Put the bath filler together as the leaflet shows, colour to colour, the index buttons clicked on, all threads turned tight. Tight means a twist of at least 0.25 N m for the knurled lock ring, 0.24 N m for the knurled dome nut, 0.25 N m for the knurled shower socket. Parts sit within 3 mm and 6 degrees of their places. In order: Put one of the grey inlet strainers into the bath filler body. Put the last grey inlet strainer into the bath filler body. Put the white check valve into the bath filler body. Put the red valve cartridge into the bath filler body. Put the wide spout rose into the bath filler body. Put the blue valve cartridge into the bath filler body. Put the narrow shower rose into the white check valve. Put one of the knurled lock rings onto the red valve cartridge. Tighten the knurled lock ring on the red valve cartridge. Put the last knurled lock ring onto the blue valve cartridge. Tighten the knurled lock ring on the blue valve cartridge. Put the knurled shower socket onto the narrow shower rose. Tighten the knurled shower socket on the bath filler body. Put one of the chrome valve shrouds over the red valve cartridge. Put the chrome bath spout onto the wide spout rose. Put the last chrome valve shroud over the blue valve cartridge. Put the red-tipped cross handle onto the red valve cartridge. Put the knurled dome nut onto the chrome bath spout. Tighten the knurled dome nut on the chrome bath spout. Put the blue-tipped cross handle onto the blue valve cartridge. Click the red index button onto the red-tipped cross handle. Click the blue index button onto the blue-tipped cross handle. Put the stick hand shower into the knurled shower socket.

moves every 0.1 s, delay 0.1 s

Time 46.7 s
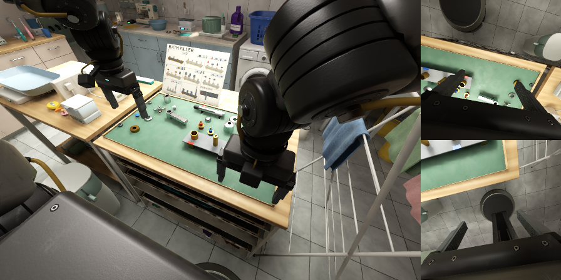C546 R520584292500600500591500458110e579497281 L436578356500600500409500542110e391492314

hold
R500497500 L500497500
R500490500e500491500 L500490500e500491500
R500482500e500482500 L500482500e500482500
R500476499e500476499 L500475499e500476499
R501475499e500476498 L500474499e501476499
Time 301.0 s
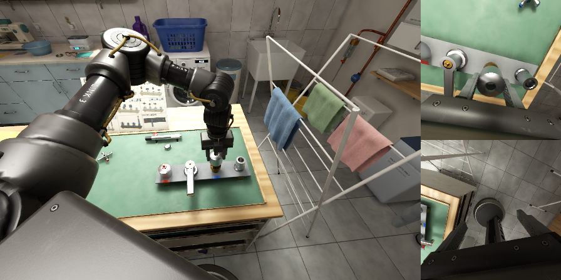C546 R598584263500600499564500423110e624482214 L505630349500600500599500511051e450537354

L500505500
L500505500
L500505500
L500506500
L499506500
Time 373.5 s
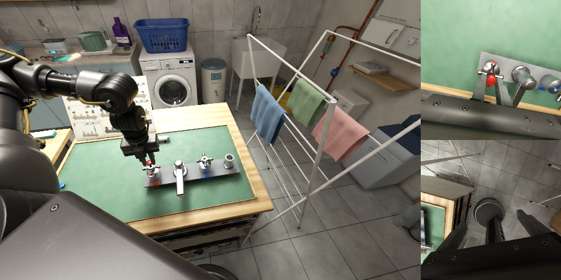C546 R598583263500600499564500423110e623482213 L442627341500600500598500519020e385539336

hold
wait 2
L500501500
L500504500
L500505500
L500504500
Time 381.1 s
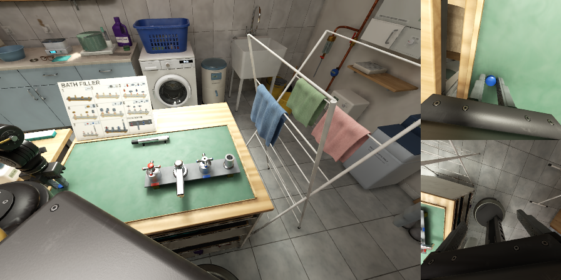C546 R598583263500600499564500423110e623482213 L344657334500600500598500519021e350553284

hold
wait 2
L502489501
L505480503
L512479507
L521484512e502502505
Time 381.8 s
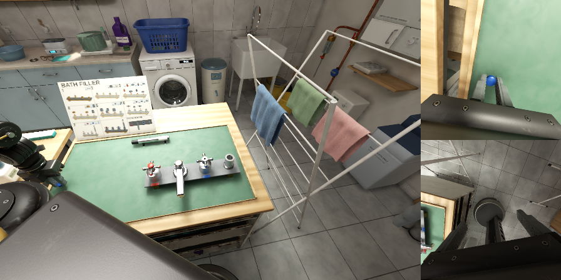C546 R598583263500600499564500423110e623482213 L345653335500600500598500519020e350552282

L531487518e502504512
L539487524e506504519
L544487526
L547487527
L549488526
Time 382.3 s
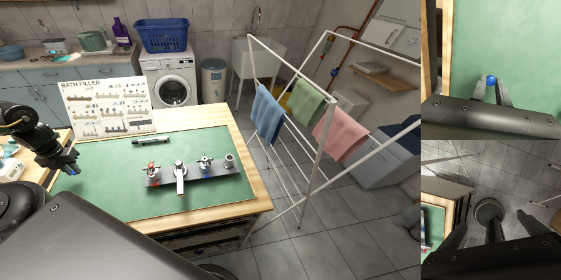C546 R598583263500600499564500423110e623482213 L362645344500600500598500519020e352553289

L549488524
L549488522
L551488522
L551489519
L552489517
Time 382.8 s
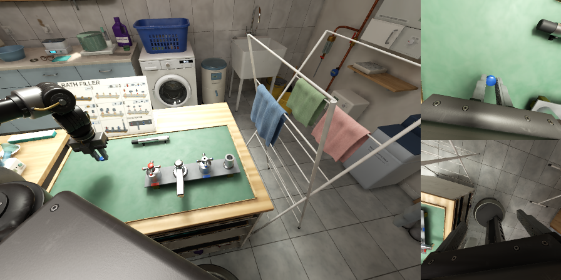C546 R598583263500600499564500423110e623482213 L388638357500600500598500519020e359554307

L554488514
Re500500500 L553489511e526493535
L554489509e528488534
L554489506e531485532
L555490502e533481531
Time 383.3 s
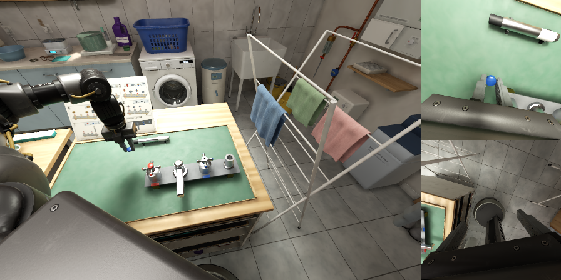C546 R598583263500600499564500423110e623482213 L417633364500600500598500519020e373552326

L556490499e536477530
L555490496e540473528
L555490494e544471526
L554491491e542477522
L554491489e543485520
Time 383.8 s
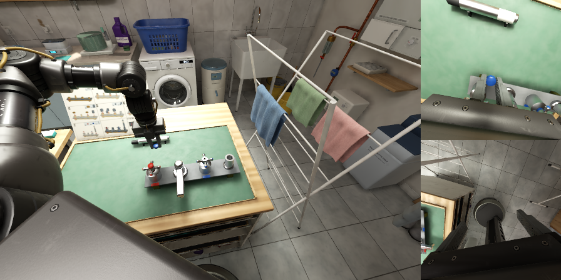C546 R598583263500600499564500423110e623482213 L446628363500600500598500519020e394539342

L553493487e545489518
L553494486e546493517
L553498485e548497515
L552502484e549500513
L547505485e546500509
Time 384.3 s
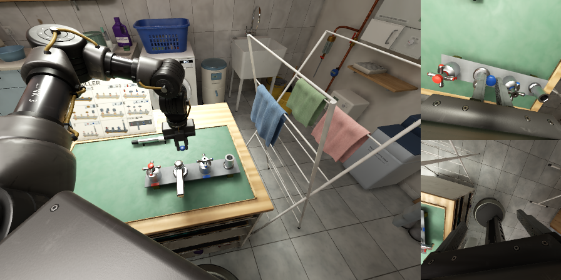C546 R598583263500600500564500423110e623482213 L475624356500600500598500519020e419534351

L539505487e539502506
L528505490
L519504493
L509503497
L503501499
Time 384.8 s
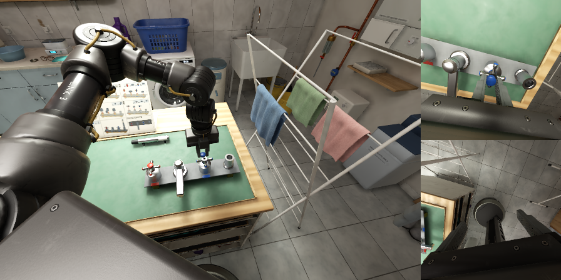C546 R598583263500600499564500423110e623482213 L493627350500600500598500519020e437534354

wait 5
L499500500
hold
hold
hold
L500501500
L500503500
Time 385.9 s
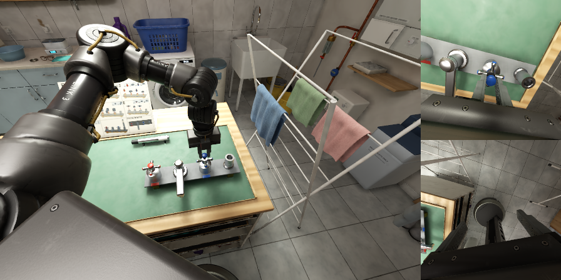C546 R598583263500600499564500423110e623482213 L494627350500600500598500519020e438535354

L499505500
L499505500
L500504500
L500503500
L500503500
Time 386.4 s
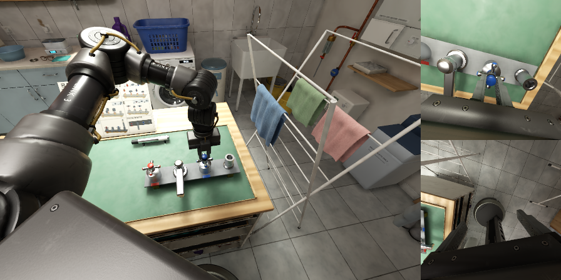C546 R598583263500600499564500423110e623482213 L494629350500600500598500519020e438536355

L500504500
L500503500
L500503500
hold
hold
L500504500
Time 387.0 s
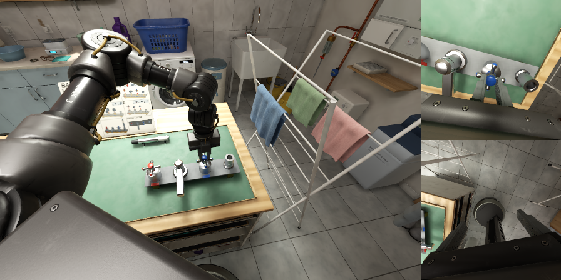C546 R598583263500600500564500423110e623482213 L494630350500600500598500519020e438537355

L500506500
L499508500
L499509500
L499509500
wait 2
L499505500499500500510
L499499500
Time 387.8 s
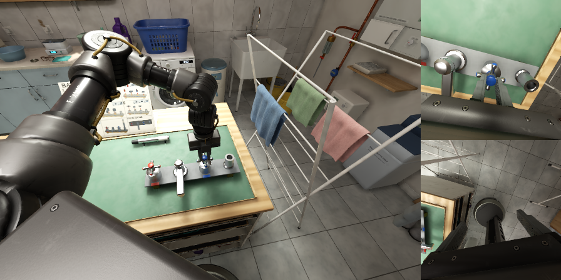C546 R598583263500600500564500423110e623482214 L494631350500600501598500519020e438538356

L500487501
L500474501500500500520e497475496
L496472501500501500500e496472494
L492477503500504500500e490481495
L488487508498507500500
